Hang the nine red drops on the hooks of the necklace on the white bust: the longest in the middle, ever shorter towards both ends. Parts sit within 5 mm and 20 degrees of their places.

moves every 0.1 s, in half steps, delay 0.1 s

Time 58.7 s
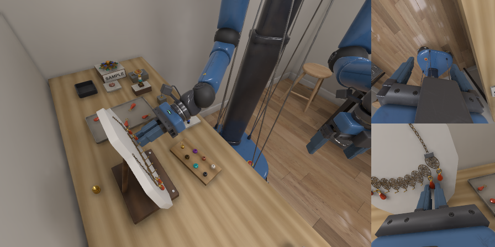C547 R468599320422531446444504583013e541567426 L605600318500600500401500512094e636565387

R497506497497500503500
R497502500499500504500
hold
R500502500
hold
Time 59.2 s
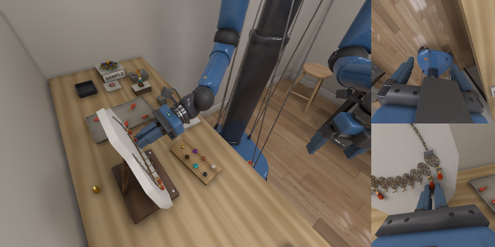C547 R468601320421528446444504583013e540567426 L605600318500600500401500512094e636565387

hold
R500498500500500500510
R500498500500500500507
hold
hold
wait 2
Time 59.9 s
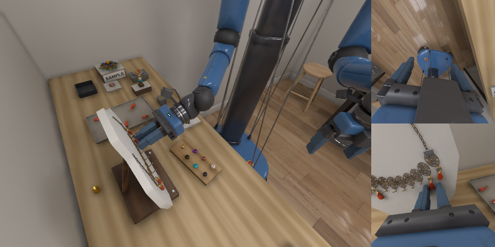C547 R468601320421528446444504583020e540567425 L605600318500600500401500512094e636565387

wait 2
R507498504
R516494510
R524486521499502499500
R528478531494508497500
R528474548482528487500
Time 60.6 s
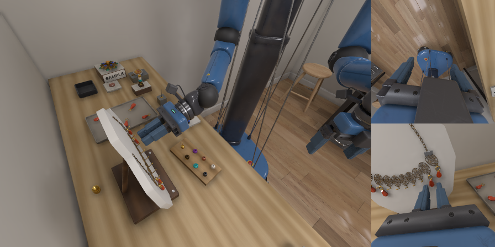C547 R472599323420528446446505584020e541566429 L605600317500600500401500512094e636565387

R522474562470550476500
R505482568463562472500
R490490566461568469500
R483498562459570467500
R479504558459572467500
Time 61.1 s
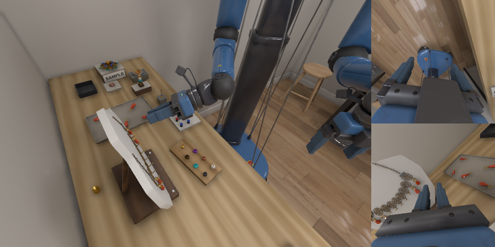C547 R474594340410538481498540591020e540566431 L605600318500600500401500512094e636565387

R476508552459572467500
R477510548458572466500
R477512545459570467500
R479516541459570467500
R479518538461570466500
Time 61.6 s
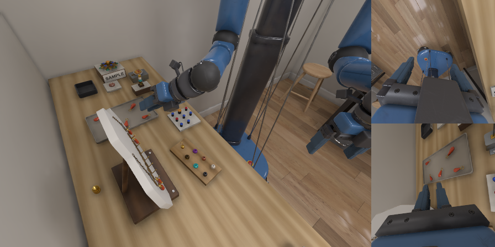C547 R468597354427566518565559548020e538567419 L605600318500600500401500512094e636565387

R479520535461568466500
R480522531459568467500
R480526528461570469500
R479530527461568469500
R479536524459566467500
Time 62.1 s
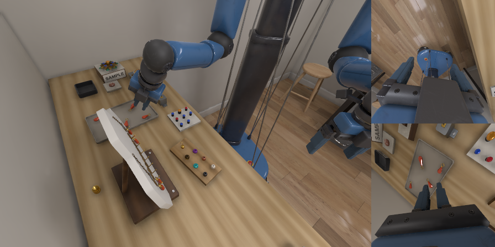C547 R462603363468592522589537473020e531566410 L605600318500600500401500512094e636565387

R483544520462564470500
R484548515466558474500
R491546508475540480500
R496540501484524487500
R500526500494512494500
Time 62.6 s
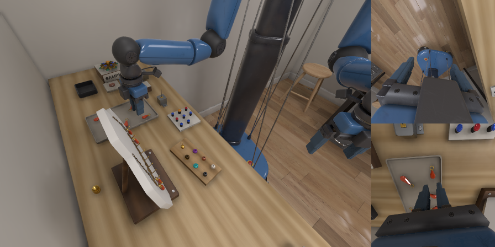C547 R458616367499600501568501426020e525566410 L605600318500600500401500512094e636565387

R500510500
R500502500
hold
hold
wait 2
R507514504
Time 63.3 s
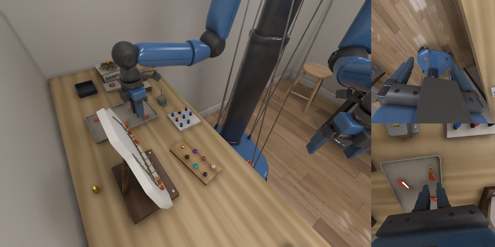C547 R457618367500600500565500424020e524566410 L605600318500600500401500512094e636565387

R511528509
R507532507
R503526503499500501500
R501518501
R500510500
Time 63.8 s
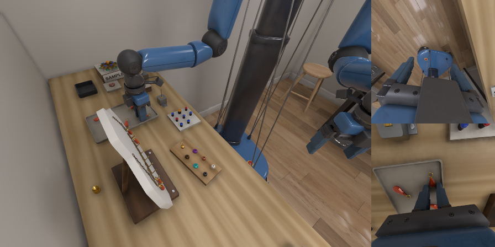C547 R459625368500600499565500424020e526566411 L605600318500600500401500512094e636565387

R500504500
hold
R500500500
hold
R500500500500500500480
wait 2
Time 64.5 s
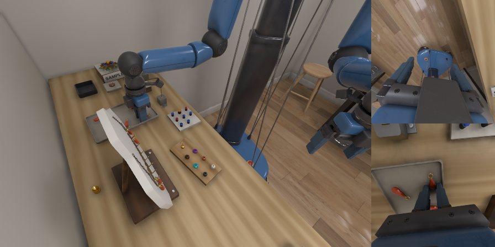C547 R459626368500600499565500424020e526566411 L605600318500600500401500512094e636565387

hold
hold
hold
R501476499501498501500
R506452494506494503500
R517430483516474510500
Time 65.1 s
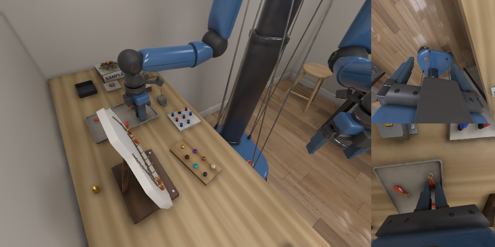C547 R459623368499600500566501425014e527566411 L605600318500600500401500512094e636565387

R526418472527450516500
R536426462537436520500
R541440456540428523500
R543452455541424524500
R543464455540424523500
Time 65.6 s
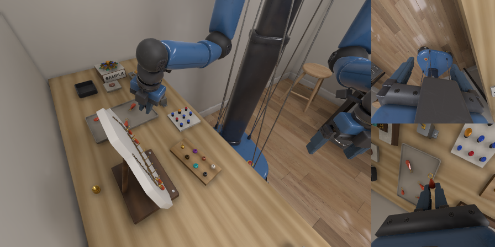C547 R468604358474594522591531474014e529566408 L605600317500600500401500512094e636565387

R541472454537424523500
R540478452537424523500
R538482451538424524500
R538486448535422524500
R540490444535422524500
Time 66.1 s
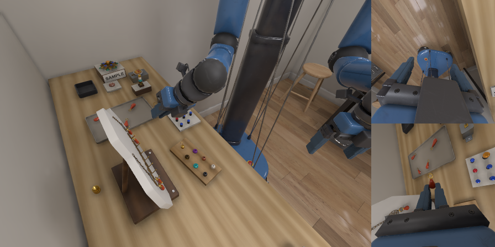C547 R479597345436574520571546554014e535567409 L605600318500600500401500512094e636565387

R541492442535422524500
R541496437534422526500
R543500432534422526500
R543504424534422526500
R540512418532424524500
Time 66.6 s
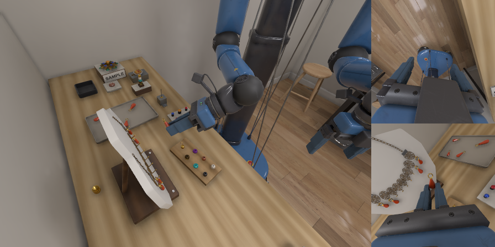C547 R492596327417554484501529596014e538567416 L605600318500600500401500512094e636565387

R527518408530428524500
R512524407527436524500
R493524428518454516500
R479520453510474507500
R480510474
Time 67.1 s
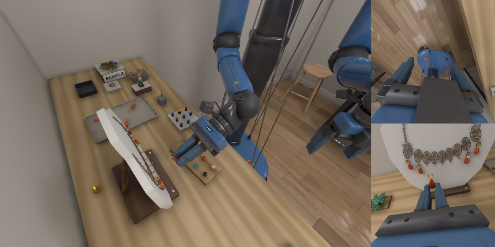C547 R496601305425545451445500584014e538567414 L605600317500600500401500512094e636565387

R489504491500498500500
hold
hold
hold
hold
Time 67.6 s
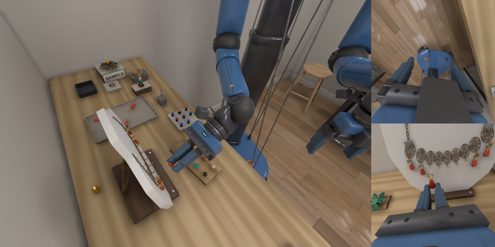C547 R494602303426545450443499582014e538567412 L605600318500600500401500512094e636565387

hold
R487496493
R477492486
R477492486
R482496487
R487502490
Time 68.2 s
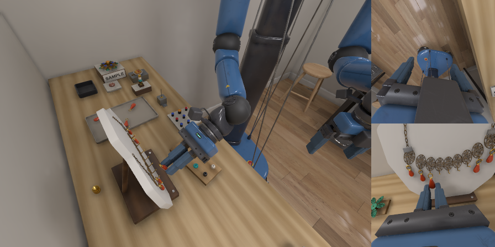C547 R490601300426545450443499582014e538567410 L605600318500600500401500512094e636565387

R490506493
R492506494
R493506496
R493506496
R493506496499500501500
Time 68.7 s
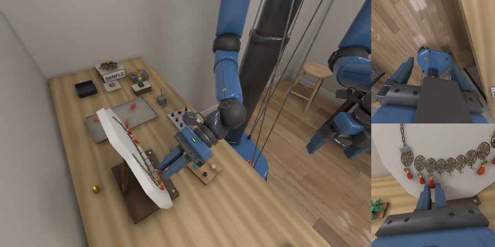C547 R487603298426545450443499582014e537566407 L605600318500600500401500512094e636565387

R493506496496500507500
R494506497491500514500
R494504497489500517500
R494504497489500517500
R497502497490500513500
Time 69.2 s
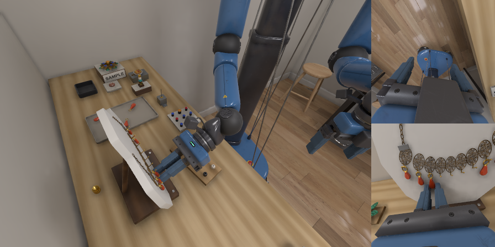C547 R485604297422534447444499583014e537566406 L605600318500600500401500512094e636565387

R497500497494500508500
R499500499
hold
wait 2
R500500500500500500510
R500500500500500500508
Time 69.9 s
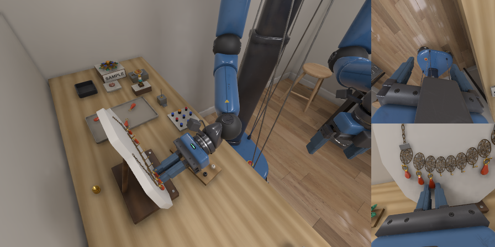C547 R485605297421528446444499583014e537566405 L605600318500600500401500512094e636565387

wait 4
R500498500
hold
hold
hold
R508498506
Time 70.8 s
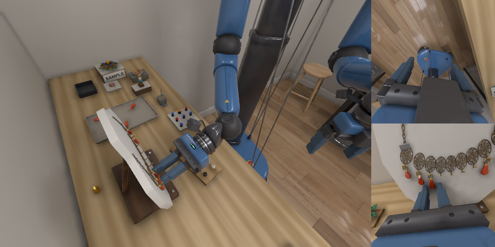C547 R485605297421528446444499583022e537566405 L605600318500600500401500512094e636565387

R516494513
R524484521
R528474531499502499500
R515464555496508487500
R495462581492518475500
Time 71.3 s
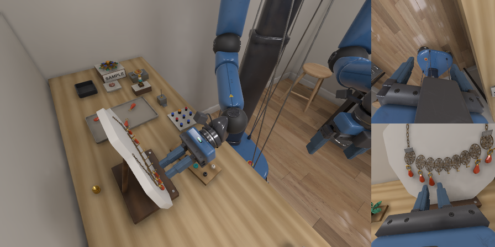C547 R489601301420528446444500583022e538567411 L605600317500600500401500512094e636565387

R471470599486528460500
R451482610485536450500
R439494611485544442500
R434502607488550436500
R430510600489552432500
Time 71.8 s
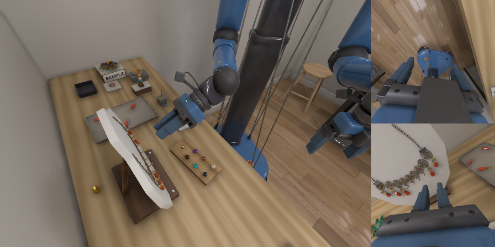C547 R480595328425555464475527593022e540567428 L605600318500600500401500512094e636565387

R429516590493554431500
R419524577496556431500
R409532562499558434500
R402540535500558438500
R401546511503554443500
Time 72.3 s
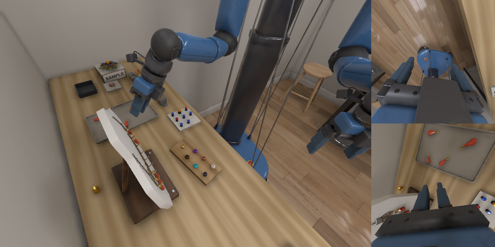C547 R460600351462592490542527586022e534567414 L605600318500600500401500512094e636565387

R412550488503546455500
R431554473503538466500
R458548474503524480500
R477540483500510492500
R492526491500504497500
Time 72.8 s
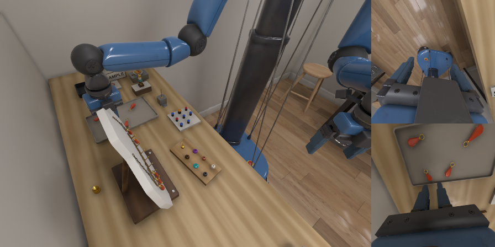C547 R439614348499600500578501562022e504557394 L604600317500600500401500512094e636565387

R497512497
hold
hold
hold
hold
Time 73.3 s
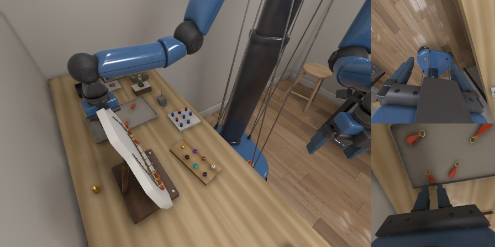C547 R437618347501600500579499561022e502556393 L605600318500600500401500512094e636565387

hold
R501504501484500490478
R504510501466500477500
R504512499459500470500
R506512494459500470500
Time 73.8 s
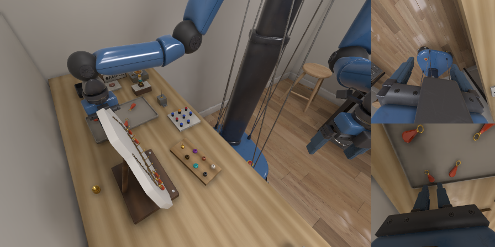C547 R438619347509599488579500561018e500556396 L605600317500600500401500512094e636565387

R506514494469502477500
R506516494483502489500
R504512496493500496500
R503508497
R497504503
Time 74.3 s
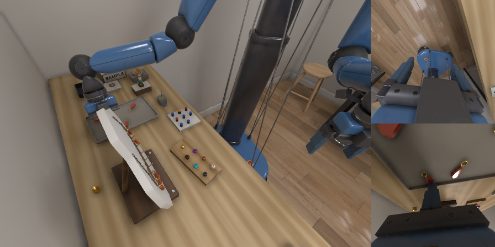C547 R439623345526590465580501560000e495554399 L605600318500600500401500512094e636565387

R493500510
R489500514
R489500514
R491498511
R496496507501498501500
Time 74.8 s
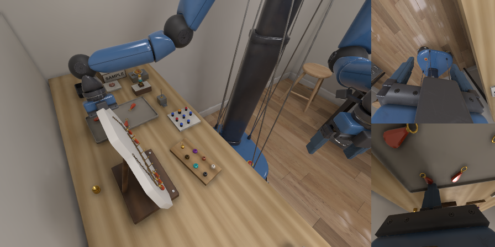C547 R437624348526590465580501560000e494553399 L605600318500600500401500512094e636565387

R500488503508494509500
R503482500517488517500
R504484499527480524500
R501490501532476530500
R499494504531478528500
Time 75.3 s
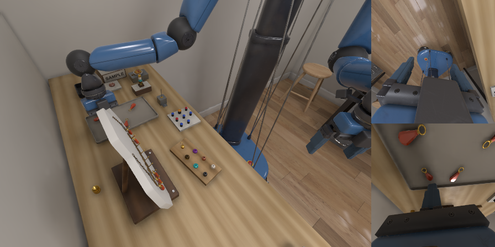C547 R437621348517596479573502568000e497555397 L605600318500600500401500512094e636565387

R499496504527480524500
R499498501517486517500
R499500501507494507500
hold
R500500500500500500500
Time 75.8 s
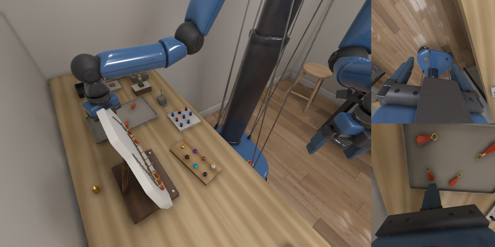C547 R437620349500600500562500578000e503556394 L605600317500600500401500512094e636565387

hold
hold
hold
R497502503500498500523
R493506507500496500500
R490508507500494500500
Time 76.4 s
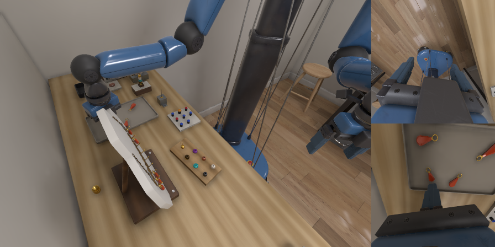C547 R436621349500600500561500579000e502556394 L605600318500600500401500512094e636565387

R491510506500492500500
R494512506500492500500
R499512504
R499514501
R500514500
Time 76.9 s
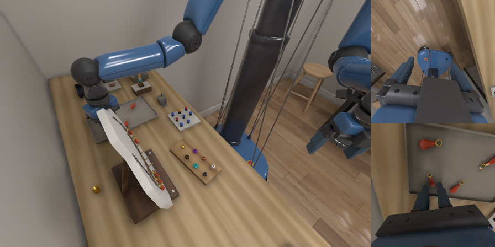C547 R434624351500600500557500582023e501556394 L605600318500600500401500512094e636565387

R500510500
R500506500
R500502500
hold
R501500501
hold
R500500500500500500477
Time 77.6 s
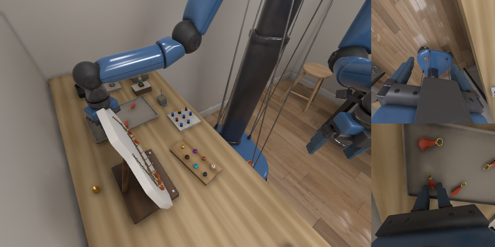C547 R434626351500600500557500582023e501555394 L605600318500600500401500512094e636565387

hold
hold
hold
hold
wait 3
R503478503
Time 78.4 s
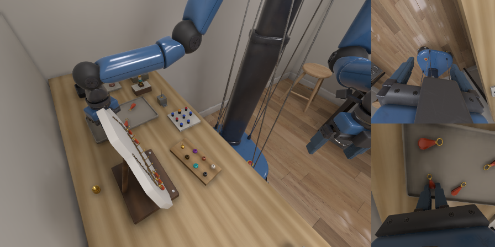C547 R434626351500600500557500582014e501555394 L605600318500600500401500512094e636565387

R508456506501498501500
R525436511503488511500
R544424516503478523500
R565428512504468535500
R581438505504460547500
